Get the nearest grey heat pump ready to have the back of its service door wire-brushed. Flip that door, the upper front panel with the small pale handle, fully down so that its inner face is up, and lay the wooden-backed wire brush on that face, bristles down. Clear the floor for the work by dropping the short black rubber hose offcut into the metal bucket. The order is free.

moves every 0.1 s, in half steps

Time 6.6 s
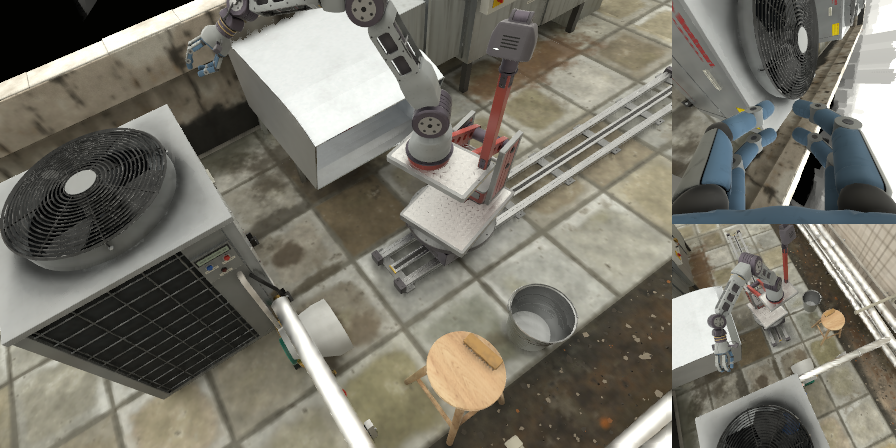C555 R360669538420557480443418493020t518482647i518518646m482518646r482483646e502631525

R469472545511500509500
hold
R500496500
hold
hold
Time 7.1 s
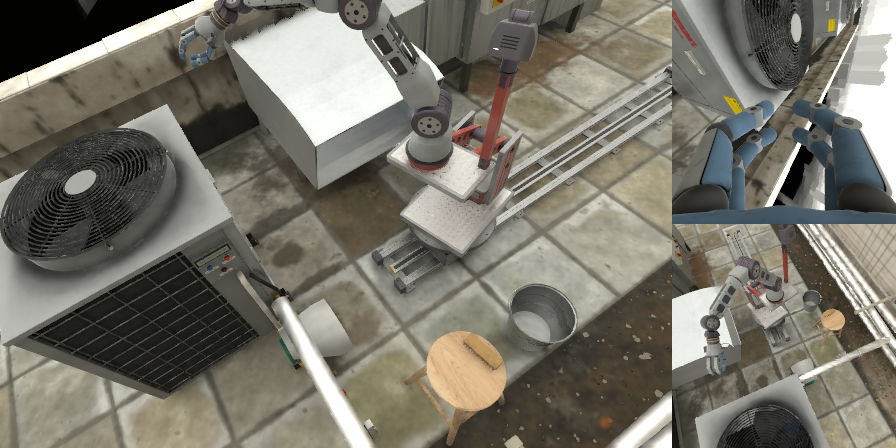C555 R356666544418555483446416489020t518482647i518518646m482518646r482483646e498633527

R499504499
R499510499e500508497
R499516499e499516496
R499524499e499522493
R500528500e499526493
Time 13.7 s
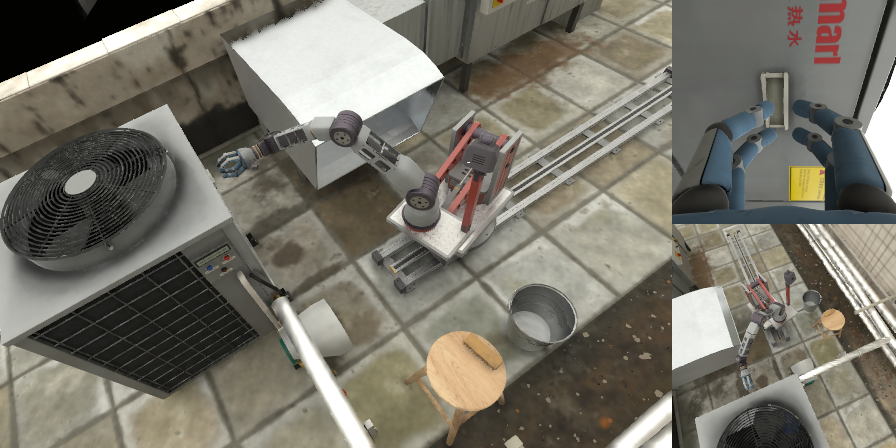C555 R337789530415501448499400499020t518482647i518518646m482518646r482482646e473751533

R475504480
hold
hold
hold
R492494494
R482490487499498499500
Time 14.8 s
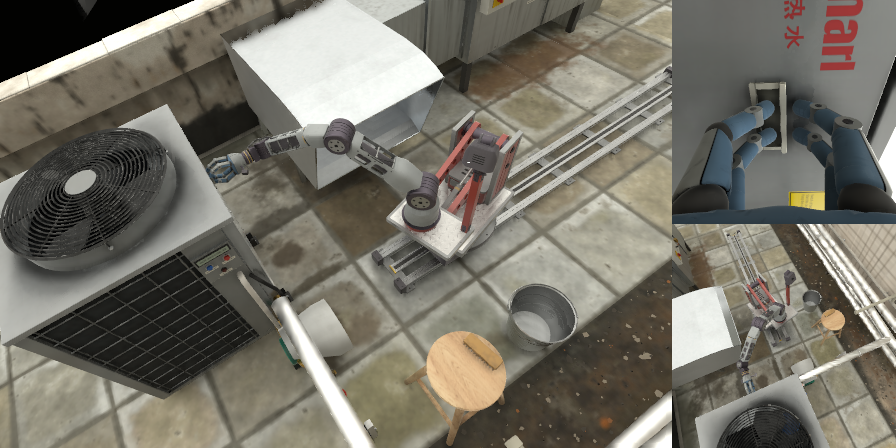C555 R328788523416499446500400500020t518482647i518518646m482518646r482482646e467758531

hold
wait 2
Rt500504500i500497500m500497500r500503500
Rt500505500i500495500m500495500r500504500
R499500499t500505500r500504500
Rt500505500i500495500m500495500r500504500
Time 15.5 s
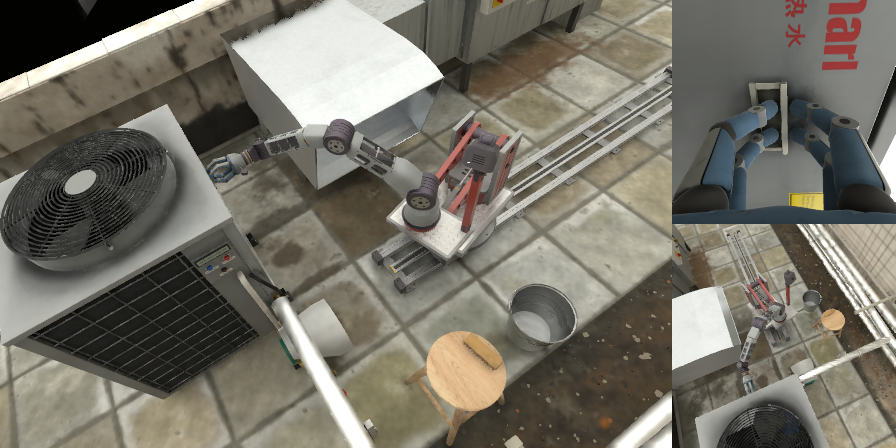C555 R327788523416500447500400500012t519487647i518514647m482514647r482486646e467758531

Rt500505500i500495500m500495500r500504500
Rt500505500i500495500m500495500r500504500
Rt500505500i500495500m500495500r500504500
Rt500500499i500500499m500499500r500504500
Rt500505498i500492497m500492497r500506498
Rt500516492i500477488m500477488r500521489
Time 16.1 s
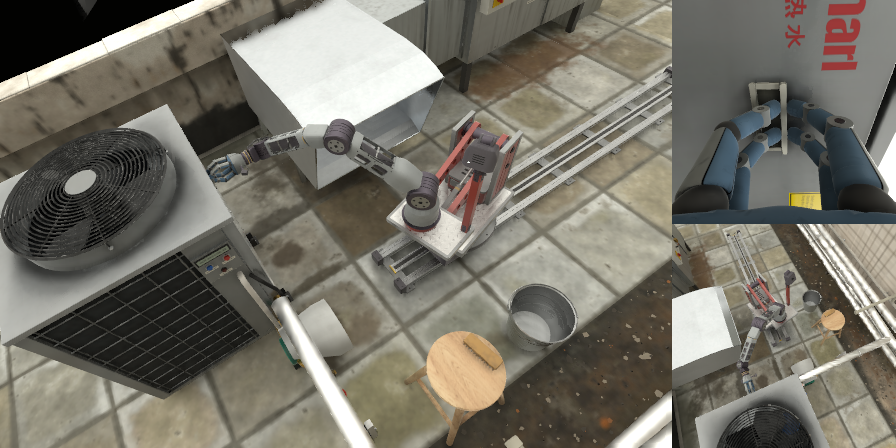C555 R327788523415500447500400500003t519490647i518510647m482510647r482490647e467758531

Rt500526485i500464478m500465477r500534478
Rt500528483i500462474m500462473r500537474
R503500503
R511502509499502504500
R518504513496502507500
R525504517494500508500
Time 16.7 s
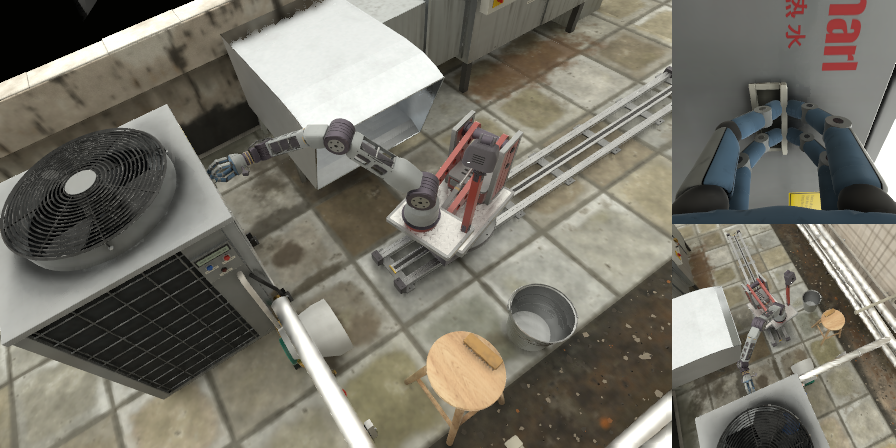C555 R329788524415496447504400502000t519492646i518508646m482508646r482492646e467758531

R535508521491500511500
R544512527490500516500
R549518533487500521500
R556524537484500524500
R561532541482500527500
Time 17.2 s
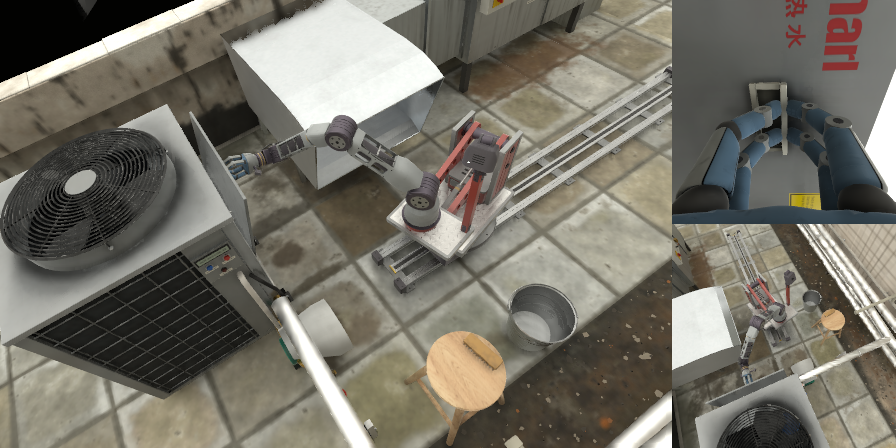C555 R341790531418475448521403513000t519492646i518508646m482508646r482492646e469757535

R564540541480500531500
R562546543480500531500
R556550540482500530500
R548550534483500525500
R540546528486500523500
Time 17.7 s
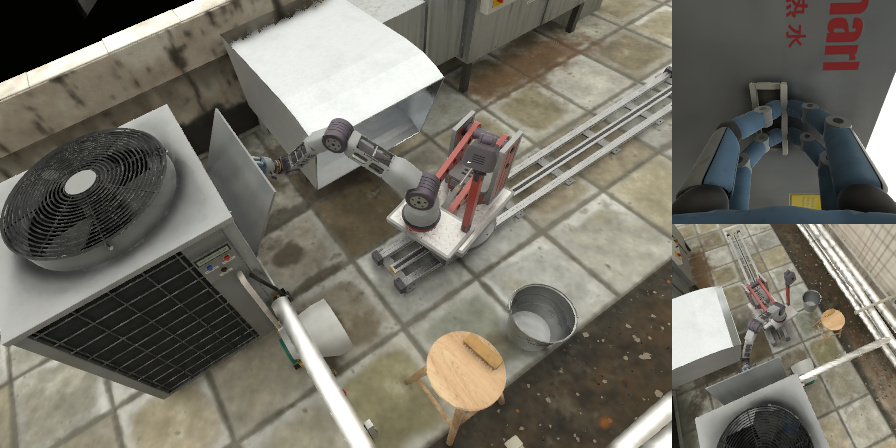C555 R356799541429446455546416528000t519493646i518509646m482508646r482492646e465766542

R527536521489500517500
R511522511
hold
hold
hold
R501512504497500503500t500514493i500479489m500479489r500520490
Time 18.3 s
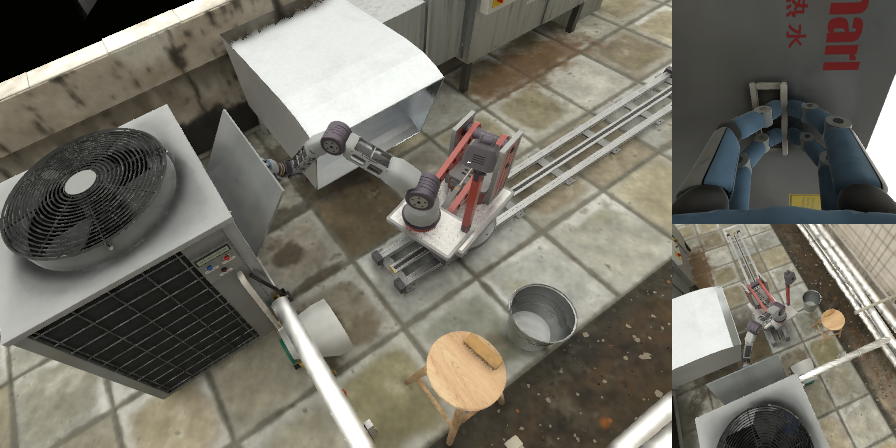C555 R359802543432440457551420532000t519493646i518509646m482508646r482492645e462771543

R508520509494500506500t500499500i500499500m500499500r500501500
R511526511494500508500i500501500m500501500r500499500
R511526511494500508500t500499500
R511524511494500508500t500499500i500499499m500499499r500499500
R513522510493500510500t500498500r500498500
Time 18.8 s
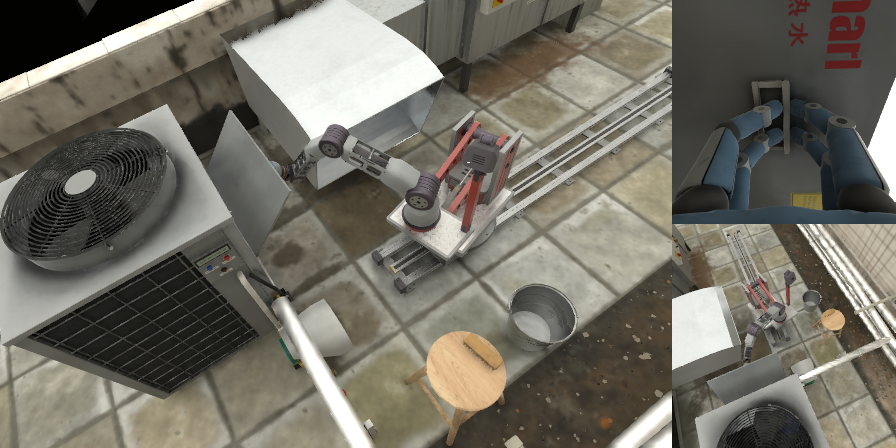C555 R363807545437433460556426536006t519491646i518513647m482513647r482491646e459777545

R511522509493500510500t500495500i500502499m500502499r500495500
R511524509496502507500t500491500i500507499m500507499r500491500
R517524509503512497500i500507499m500507499
R524526510509524486500i500507500m500507500r500494501
R527526510510530479500m500503501
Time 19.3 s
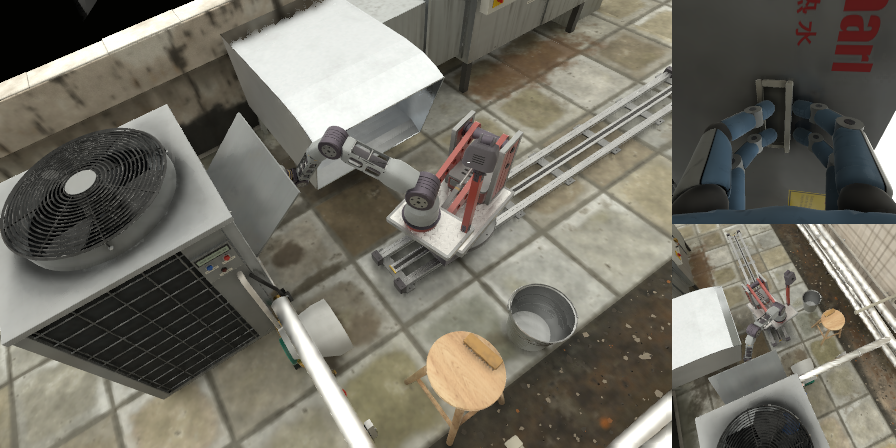C555 R367813548434433466560426531020t519482646i518518645m482519646r482483646e459778546

R527528507509532477500m500500501
R527528504509532477500i500504501
R527526504507534479500i500503502
R530524504504534479500m500499500
R531522503503534480500
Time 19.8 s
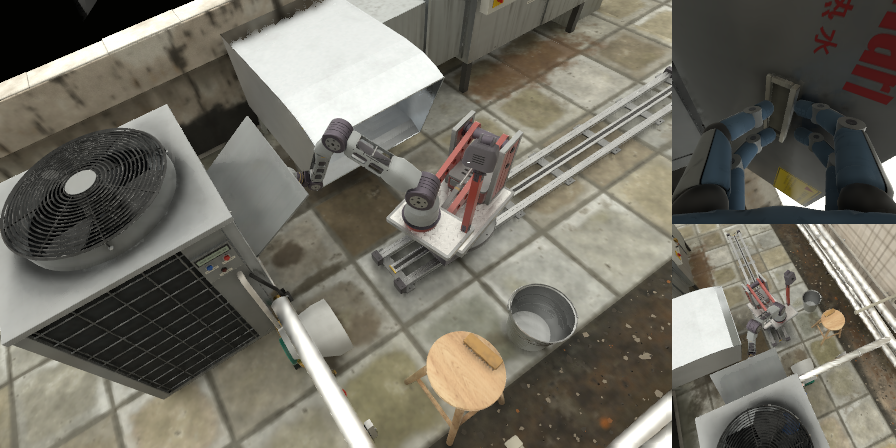C555 R374821550415449484550414510021t519482646i518519646m482520647r482482647e465767543

R535522502501536482500i500504502
R538524502500536480500
R542528503499534479500i500507503
R547532504497532477500
R552540504497530475500
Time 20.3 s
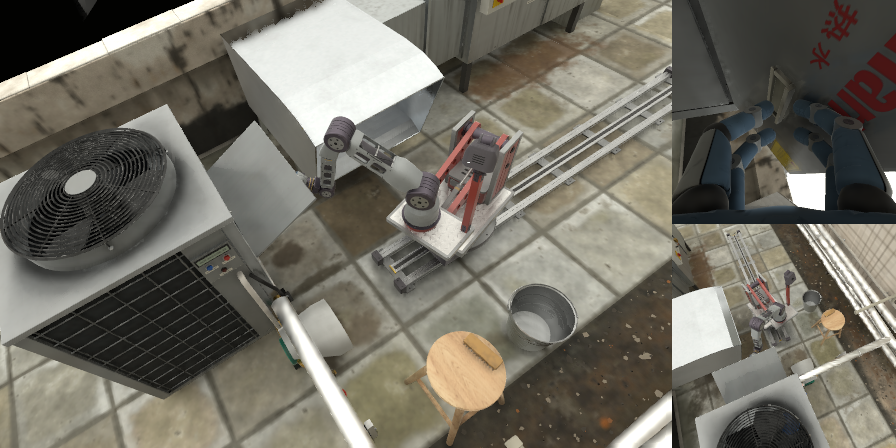C555 R384829552407466511534406497021t519482646i518518647m482519647r482482647e468759535

R557548506496530473500i500506501
R558566507493528473500i500506501
R558578507492526475500
R548582506492522477500
R537578503493516482500
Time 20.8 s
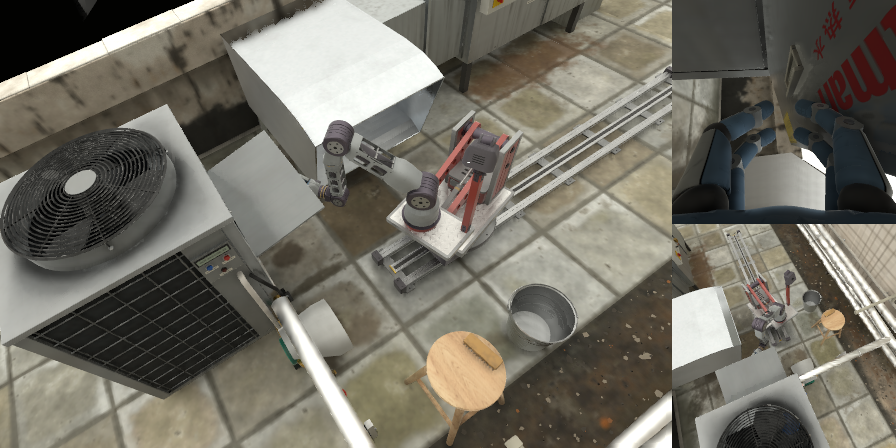C555 R398847554407489534511401496023t519482646i518521648m482519647r482482647e465760530

R525570500494512486500
R517560500494508489500i500503500
R510548499496506490500
R507538499496504493500i500502499
R504536499i500498499
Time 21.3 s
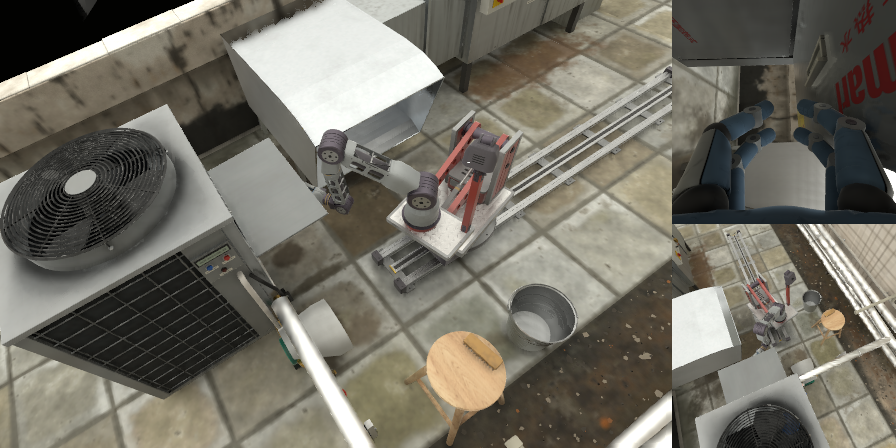C555 R403863554409499541501400500026t519482646i518523648m482519647r482482647e459768528

R500530500i500496499
R500518500
hold
hold
R531524492497500497500t500497501i500501500m500502500r500497500
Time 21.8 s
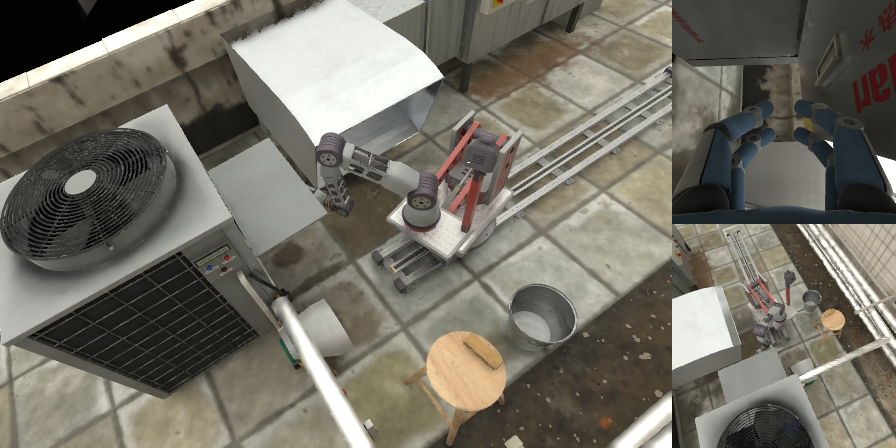C555 R403866554409500541501400500022t519482646i518519647m482519647r482482647e457772528

R558548482493500496500t500494501i500505500m500505500r500494500
R558562473483500489500t500493500i500507500m500507500r500493500
R537560469472500483500
R521554465468500479500i500503500m500503500
R516552462466502477500
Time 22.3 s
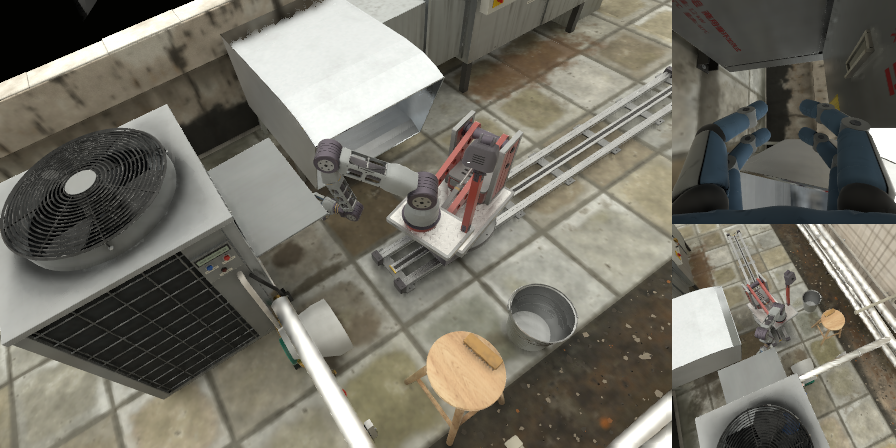C555 R414881547410517539489402518036t519474646i518526647m482526647r482475647e453777525

R511550458466504477500
R510548453466504477500
R511546446465504479500
R514542441465506479500
R520540429465508482500
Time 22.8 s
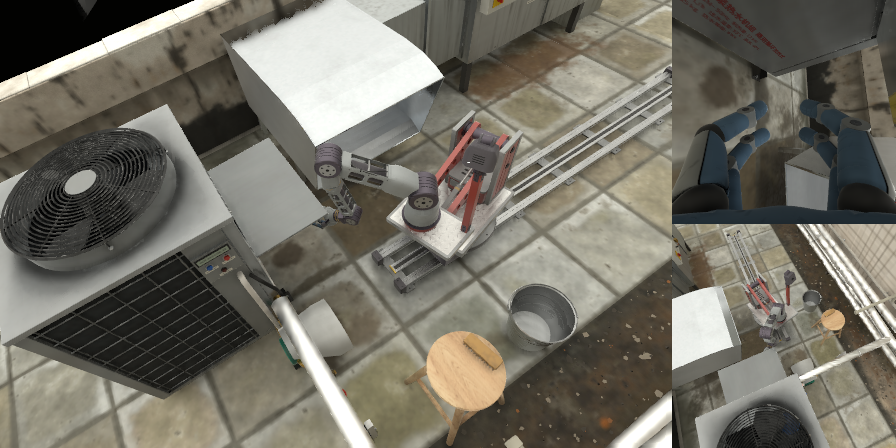C555 R418894534417546533473416548036t519474646i518526647m482526647r482474647e455772514

R524540419465508482500
R526544410466510486500
R526546404468512490500
R530548400469510494500
R534550401470508498500
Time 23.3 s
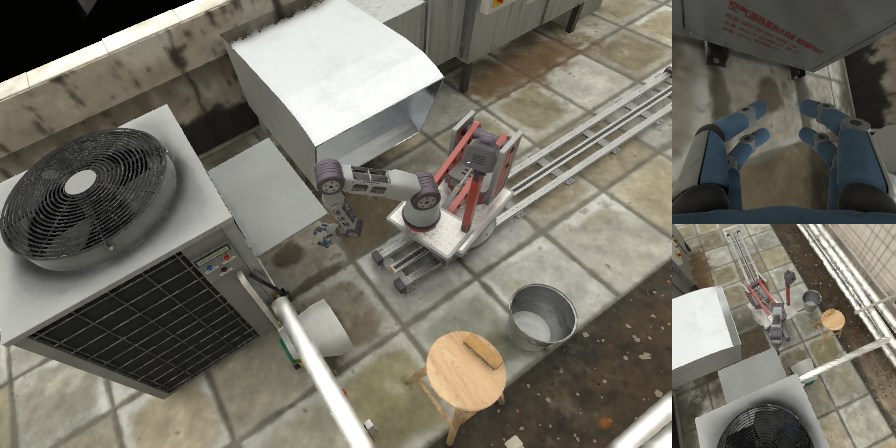C555 R425906510425562523471438573036t519474646i518526647m482526647r482474647e455773492

R538552405472506500500
R540556407473506501500
R537558407475504503500
R534564410477504503500
R531566412477504503500
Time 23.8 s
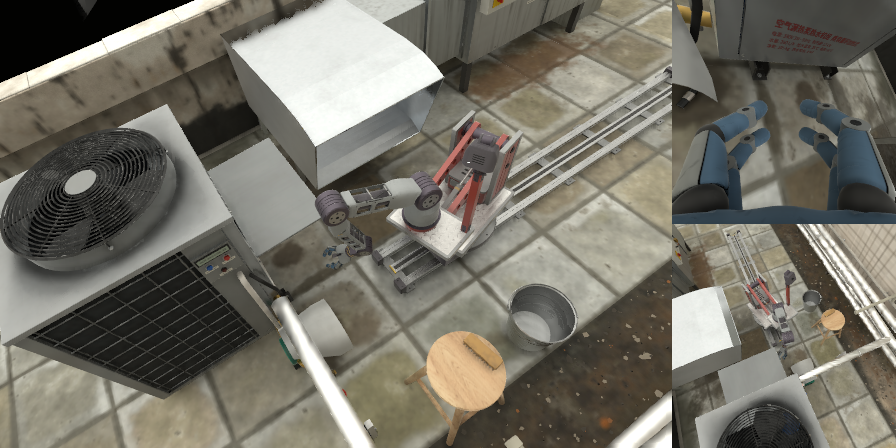C555 R434921485425565512476456587036t519474646i518526647m482526647r482474647e456789465

R531570412479504504500
R531572415480504503500
R533574417480504503500
R531576418480504503500
R530578419482504501500
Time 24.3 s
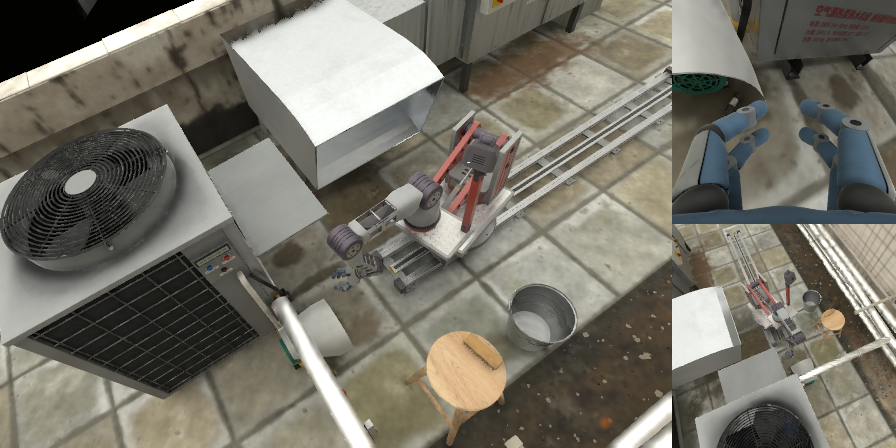C555 R442941463424564503481472594036t519474646i518526647m482526647r482474647e467810440

R529580421482504501500
R526582421482504501500
R520586424482504501500
R514588427482506501500
R506590429480506500500
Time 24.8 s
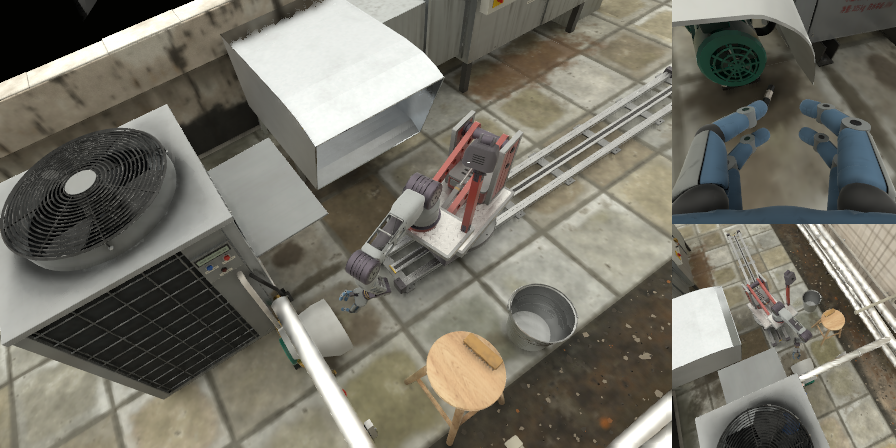C555 R448963442422563496486488598036t519474646i518526647m482526647r482474647e481831424

R493590434482506501500
R473588445484506501500
R455582457487506501500
R444564477
R445546493
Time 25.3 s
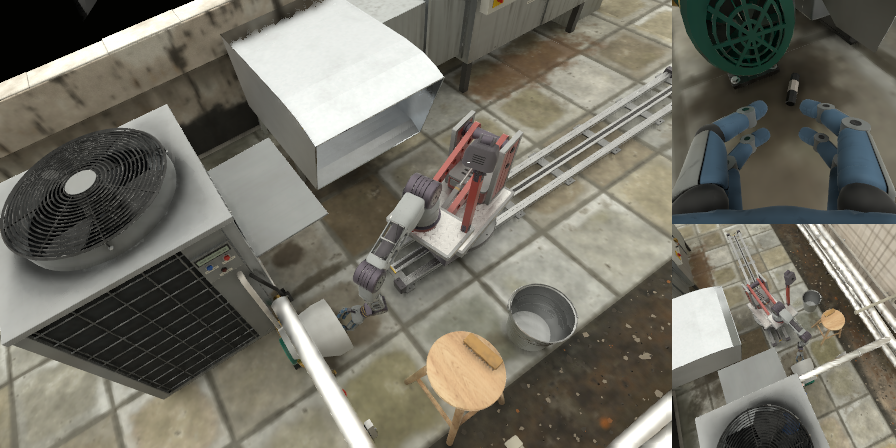C555 R440985430421561493491500600036t519474646i518526647m482526647r482474647e484851426

R465524498
hold
R497498500
hold
hold
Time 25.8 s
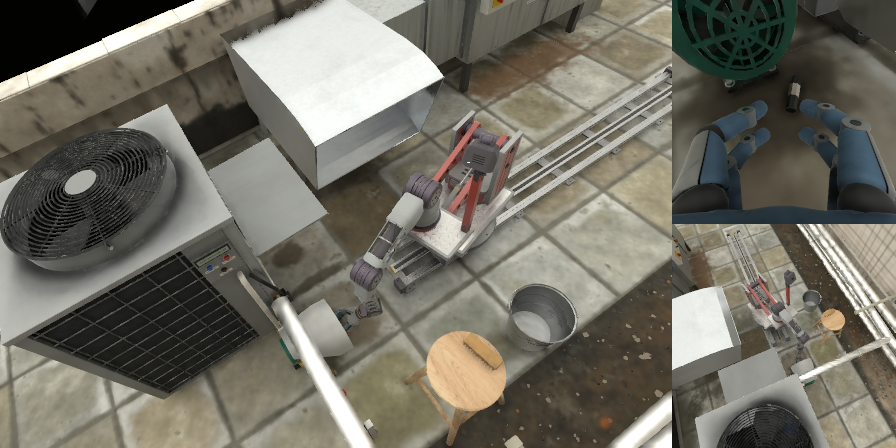C555 R435988430421561493491500600036t519474646i518526647m482526647r482474647e482854430

hold
R472516506
R445530510
R438534511499500499500
R448528507
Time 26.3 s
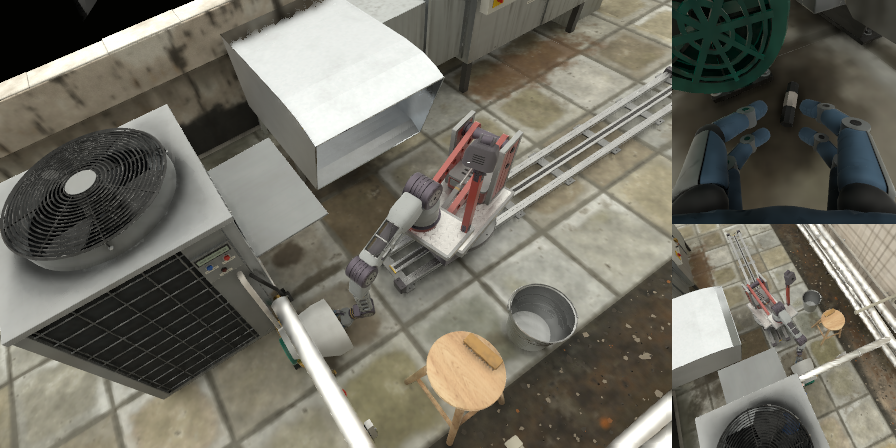C555 R425993431421561493491500600036t519474646i518526647m482526647r482474647e477859436

R460524503
R467522501
R473520499
R479516499
R487508499
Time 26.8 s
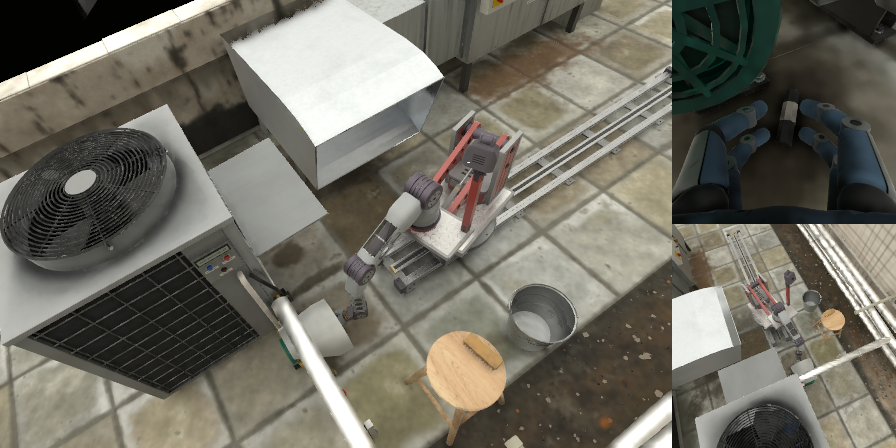C555 R418998431421561493491500600036t519474646i518526647m482526647r482474647e474865442

hold
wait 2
Rt500503500i500496500m500496500r500504500
Rt500504500i500494500m500495500r500505500
Rt500504500m500495500r500505500
Rt500504501i500494500m500495500r500505500
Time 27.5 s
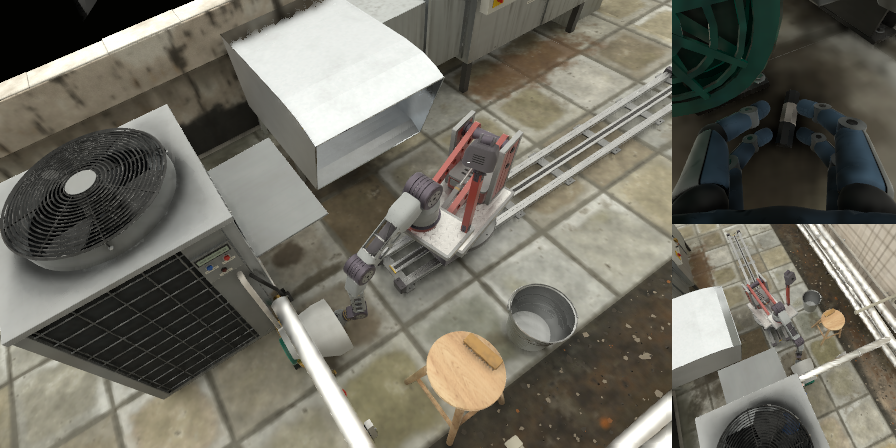C555 R417998431421561493491500600028t519478646i518521647m482522647r482478647e474865442

Rt500504501i500494500m500495500r500505500
Rt500505500i500494500m500495500r500505500
Rt500506500i500494500m500495500r500505500
Rt500506500i500494500m500499500r500505500
Rt500505500i500494500r500500499
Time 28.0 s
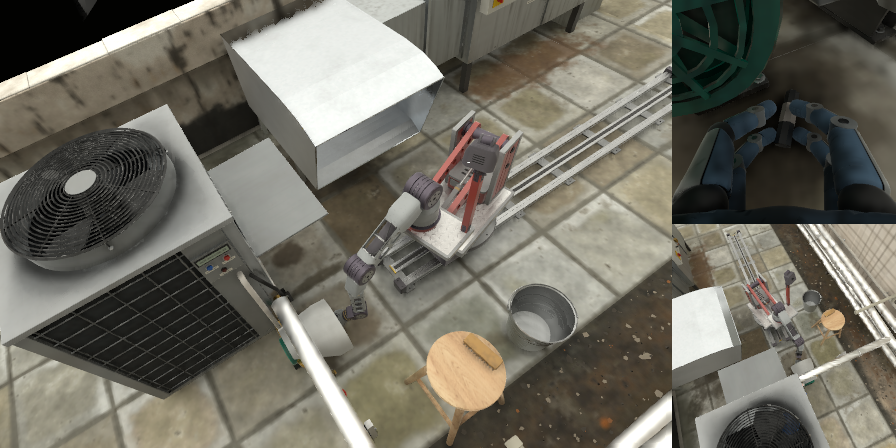C555 R417998431421561493491500600012t519485647i518513647m482518647r482483647e474865442

Rt500506499i500494499r500500499
Rt500506499i500494499
Rt500505500i500494500
Rt500504500
Rt500504500
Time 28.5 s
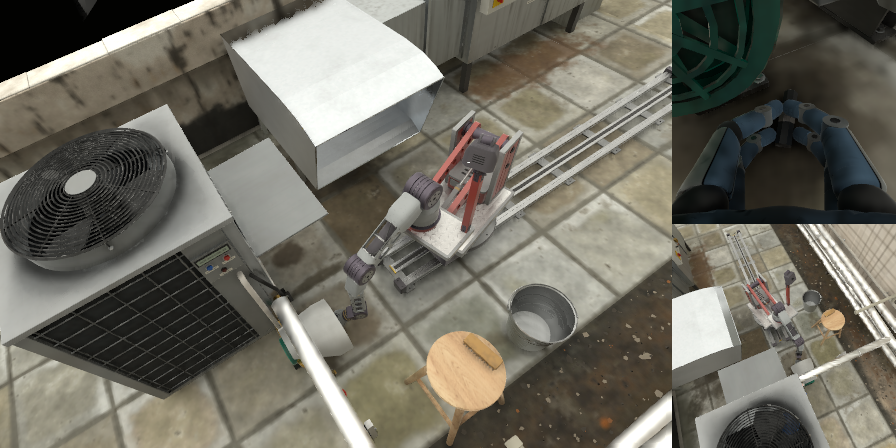C555 R417998431421561493491500600000t519492647i518506647m482518647r482482647e474865442

Rt500506497i500491495m500488496r500510497
Rt500508495i500486492m500484494r500515495
R508492500t500502498i500496497m500494498r500505498
R523476503r500504499
R540458503t500501499
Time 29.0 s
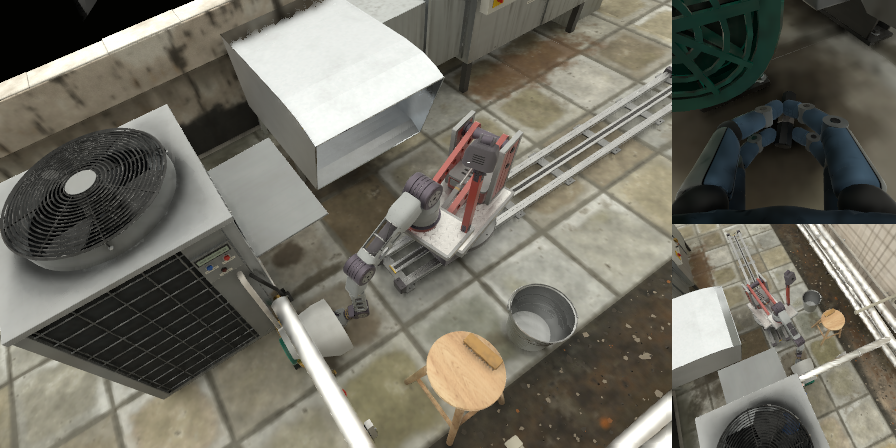C555 R420995432421561492491501600000t519493646i518506646m482516647r482483646e474863440

R555448504
R572442507
R585436509
R592434505503496500500
R592438496504488501500
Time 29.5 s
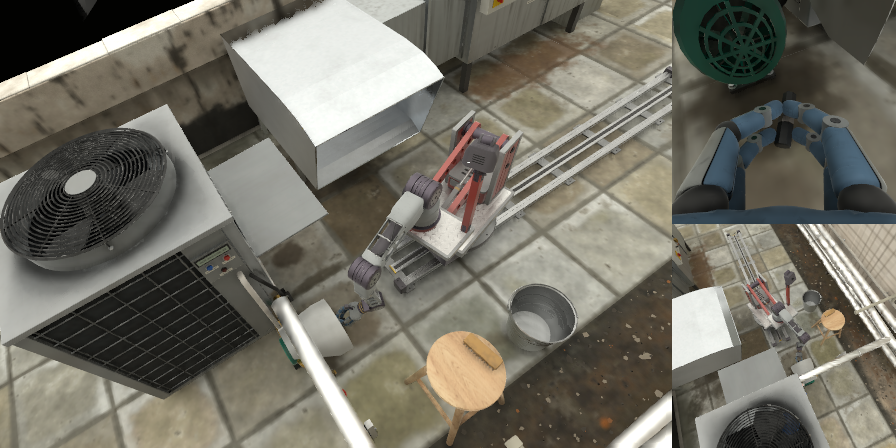C555 R441979433422562491488500599000t519492646i518505646m482516647r482483647e480847428

R572454493503486500500
R535478496503492500500
R507494499
hold
Rt500503499
hold
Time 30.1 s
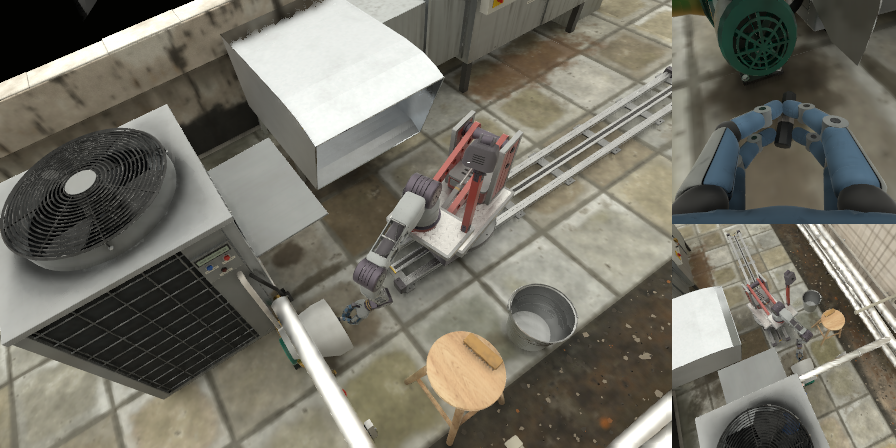C555 R448974432422562488483498599000t519493646i518505646m482516647r482483647e486842423

hold
R499502499
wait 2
Rt500502499
hold
R503498500
R527482493501490499500
R559460480501478499500
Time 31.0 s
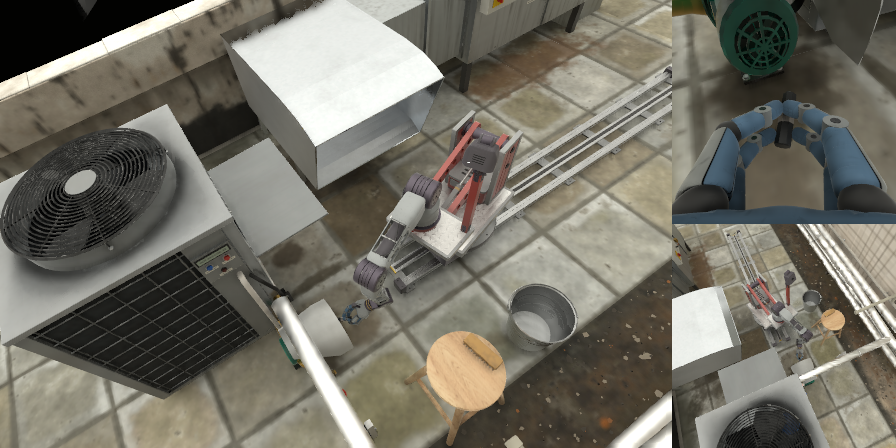C555 R450973431423562486481498598000t519492646i518505646m482516647r482483647e487841422

R579446469503468497500
R585444463503464497500
R584442459501462499500
R585442458500462500500
R582444458500462500500
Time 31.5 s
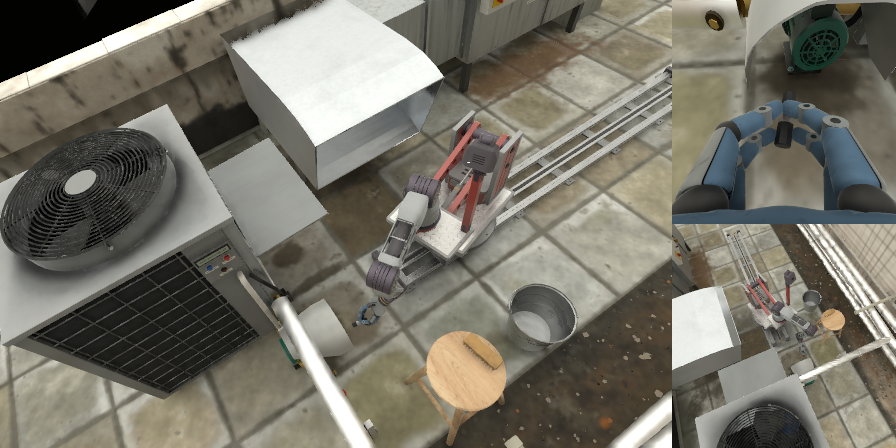C555 R472958421432564464451497587000t519492646i518505646m482516647r482483647e500829413

R579446458500460497500
R578446459500460497500
R575448462499460499500
R574452463499460499500
R571452466499460499500
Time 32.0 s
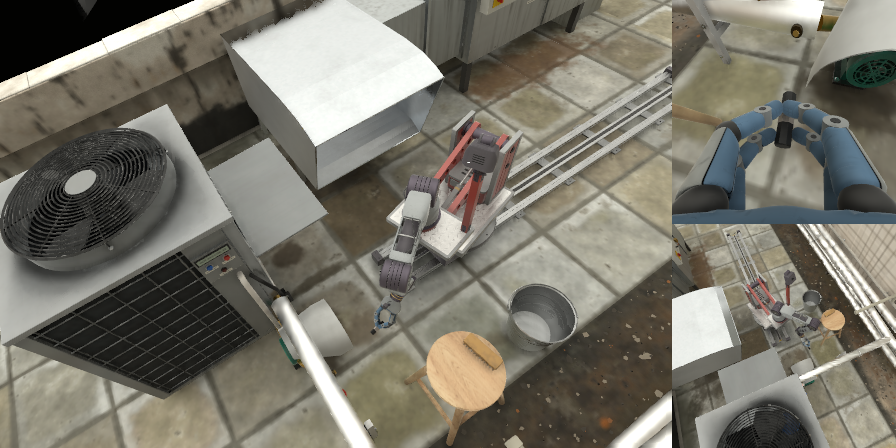C555 R493944409450565442423498564000t519492646i518505646m482516647r482483647e511817408

R568454469499460499500
R567456473499460499500
R565458475499460499500
R562460478499460499500
R561464482499460499500
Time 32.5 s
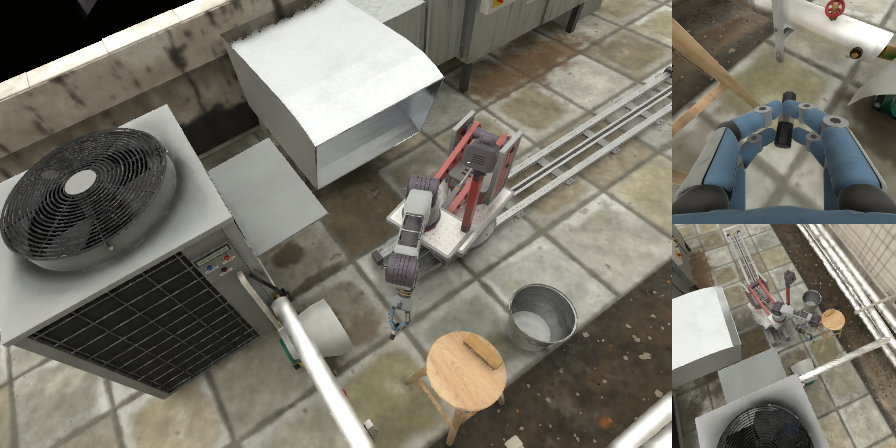C555 R511933402474564428406500533000t519492646i518505646m482516647r482483647e515806408

R559464483500460497500
R559466486499460496500
R559470489499460496500
R558474493499460496500
R558474496499460496500
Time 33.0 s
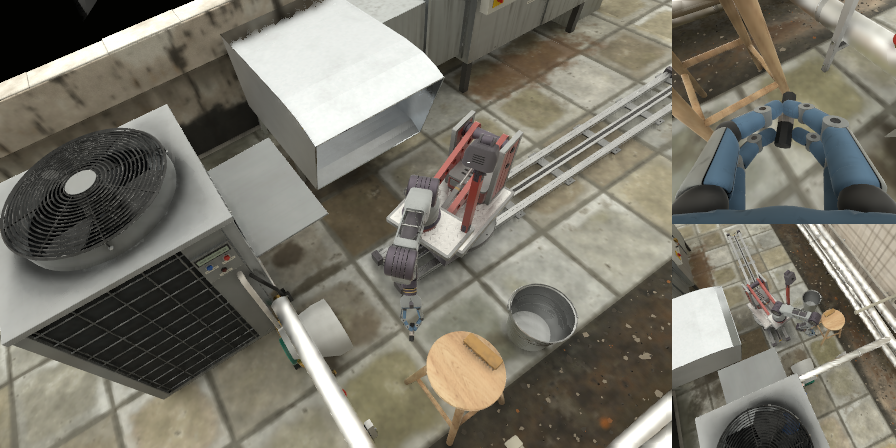C555 R528924398503564423400502498000t519492646i518505646m482516647r482483647e515797411

R558476499500460497500
R561478502500460497500
R566482504501460496500
R569484507503462497500
R575486507504462499500
